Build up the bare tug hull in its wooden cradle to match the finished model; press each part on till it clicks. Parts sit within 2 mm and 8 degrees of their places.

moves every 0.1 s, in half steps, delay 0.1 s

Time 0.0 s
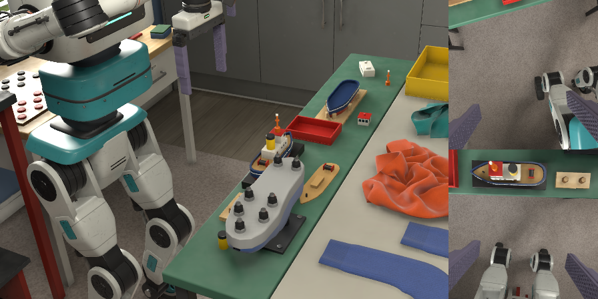C531 R475648579500600500443500418128e426582523 L483640656500600500443500418128e477582730

hold
B504500499
B515500496
B530500492
B544500489
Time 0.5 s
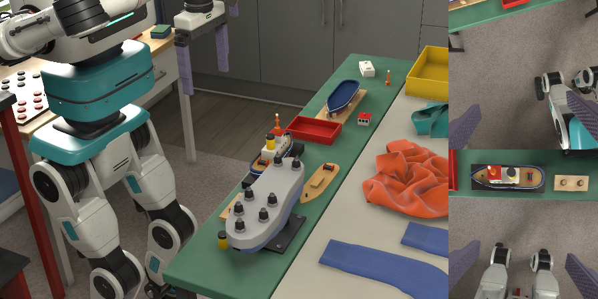C531 R480647575501600500442500419128e430582519 L488640651501600499442500419128e483582726

B553499487
B557499486
B556499486
B551500488
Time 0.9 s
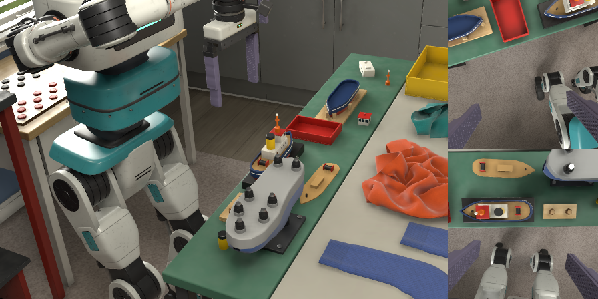C531 R498648556500600500439500421128e445582503 L509640632500600500438500421128e507582707

B543500490
B531500492
B516499495
hold
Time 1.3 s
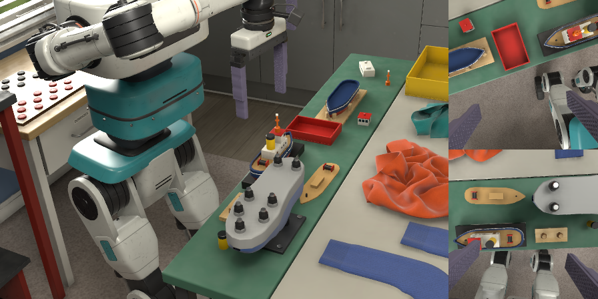C531 R508648545500600500437500423128e454582493 L522640621500600500436500423128e521582696

hold
hold
hold
hold
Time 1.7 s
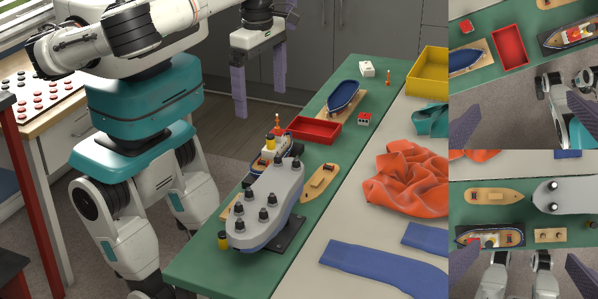C531 R507648546500600500437500423128e453582493 L521640622500600500436500423128e520582696

hold
hold
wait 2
L500500500498498501500
L502502499496496501500e500514506
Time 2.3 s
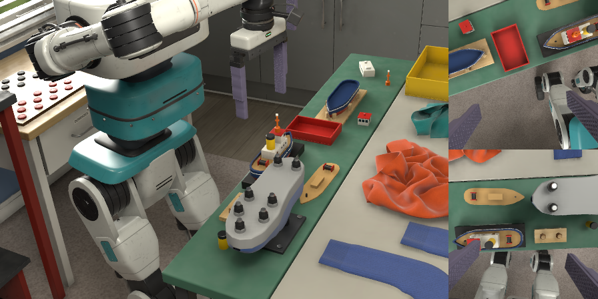C531 R507648546500600500437500423128e453582493 L521640621500600499437499422128e521583696

L502502501495494504500e499520509
L502502499495492504500
L503504497493492504500e500526508
L503504497493492504500
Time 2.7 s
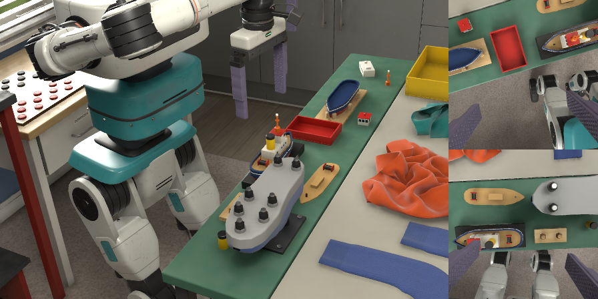C531 R507648546500600500437500423128e453582493 L522641621497600494441494419128e521588698

L503504495491492505500
L500506494492494507500
L500508492494496506500e511532501
L500508487494496506500e514532498
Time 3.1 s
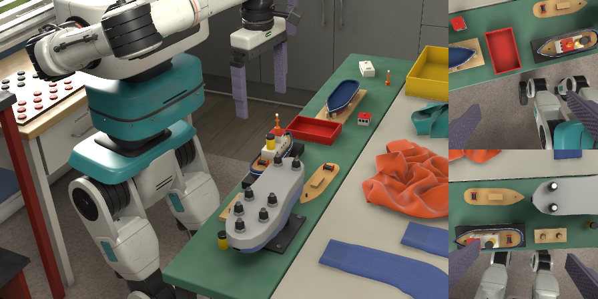C531 R507647546500600500437500423128e453582493 L522642620493599488446486417128e523597699

L500506485494498506500e521540494
L499506484494498506500e524540489
L499506482495500506500e531536484
L498506480497502505500e530530476
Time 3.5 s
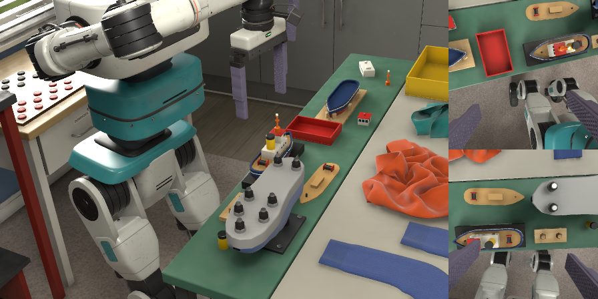C531 R507648546500600500437500423128e453582493 L522643616488598483447480417128e528605697

L497504478499504502500e532524474
L498504480501506502500e532520469
Re501498502 L499504482502506499500e532508467
Re498500501 L501502483505506496500e530498468
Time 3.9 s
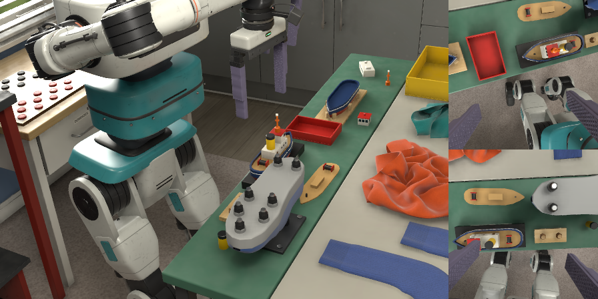C531 R507648546500600500437500423128e453582493 L521644611486598484445479419128e535609691

L501498483507506496500e532494461
L502498485509506495500e529488464
L505500488508504493500e522482470
L506498492508504491500e519482473
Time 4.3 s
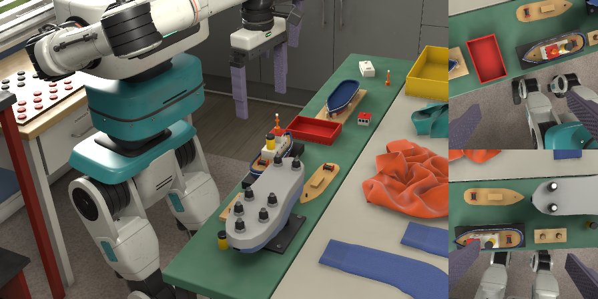C531 R507648546500600500437500423128e453582493 L522644608490599490441486421128e541607683

L506498494508504491500e516480476
L507498496508502491500e513480479
L508496498506500492500e509482481
L508496500506500494500e506480486
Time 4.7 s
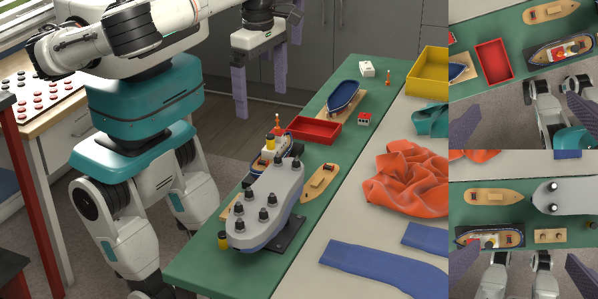C531 R507648546500600500437500423128e453582493 L523643607496600496439495421128e544602678

L506498500506500494500e507484488
L504498499
L504498499501502498500
hold
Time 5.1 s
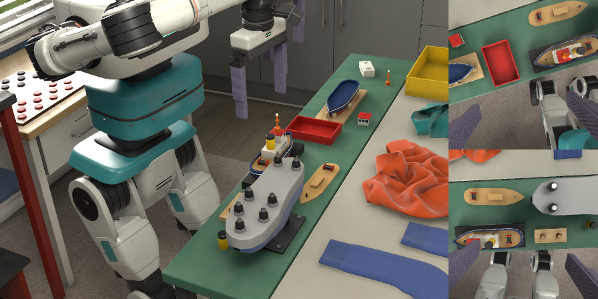C531 R507648546500600500437500423128e453582493 L525643607500600500438500421128e545600675

L500500500
hold
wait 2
R488500489 L500500500500500500460
R475500472 L501502498500500500460
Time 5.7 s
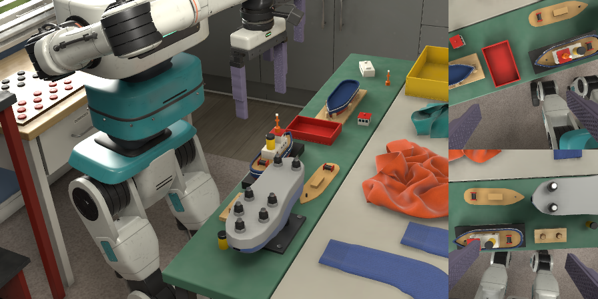C531 R506648545500600500437500423128e452582492 L525643607500600500438500421128e545600675

R455500449500502500500 L502512487502498499460e505494490
R437500429 L506526473502498499460
R425500418500502500500 L512546450500498500460
R419500414501504502500 L518568430500496500474
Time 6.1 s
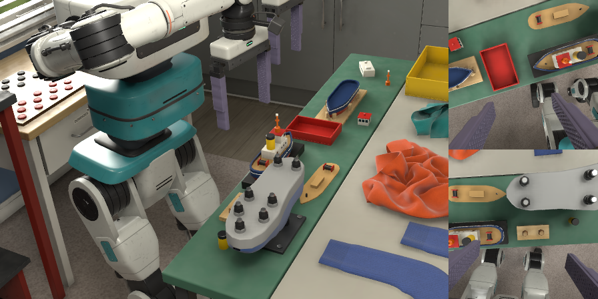C531 R493648531501600500436501424128e437584480 L526649601500600500439500421064e548600670

R419500412 L521578418499494498500
R419500412499502502500e389514459 L522582414498494499500
R419500412 L524584413498496499500
R419500412499502502500 L524584413498496499500e517526419
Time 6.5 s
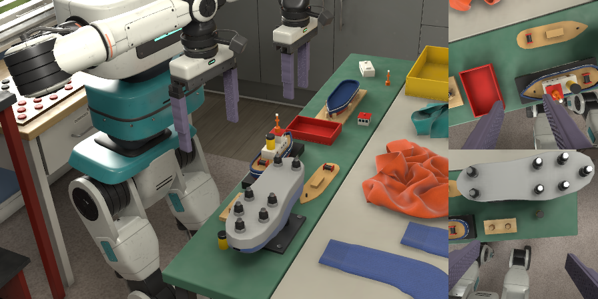C531 R475648511501600500434501425128e412588470 L531667582500600501442500418059e554606653

R419500412501504502500 L523584411498494499500e513528419
R419500412 L523584411498494499500e509530420
R419500412499502502500 L522584414498496499500e501538422
R419500412499504502500 L523584418498496499500e496544426
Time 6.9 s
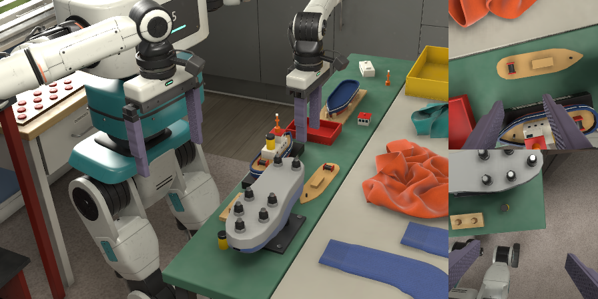C531 R457648492501600501433501426128e387595469 L536686563500600501445501416059e556613635

R421500411 L520580429498496499500e492538433
R418500410498502501500 L515570445
R418498410498502501500 L509544468498498499500
R419498412499504502500 L504522486
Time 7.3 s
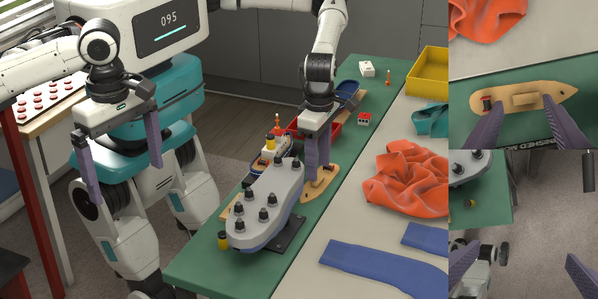C531 R439648472501600501431501428128e367603475 L539700551500600501447501415059e554620623

R424500415 L501510496
R430500421
R446500441498502501500
R468500464
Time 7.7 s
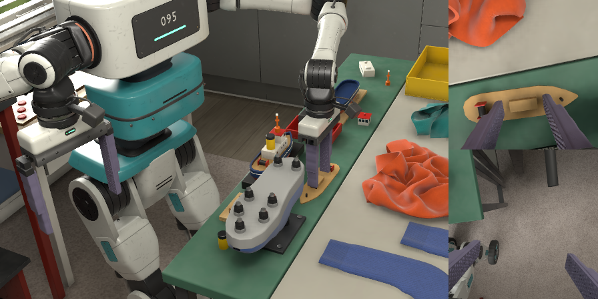C531 R424648456501600501430501429128e358608480 L539702551500600500447500415059e554620623

R486498481
hold
hold
hold
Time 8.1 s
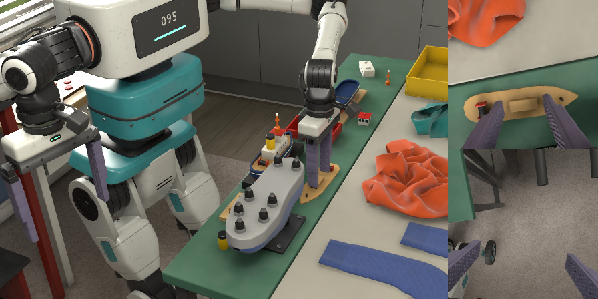C531 R422648454500600500430501429128e357608481 L539701551500600500447500415059e554620623

L499508502
L495518504
L495520504
L497514503
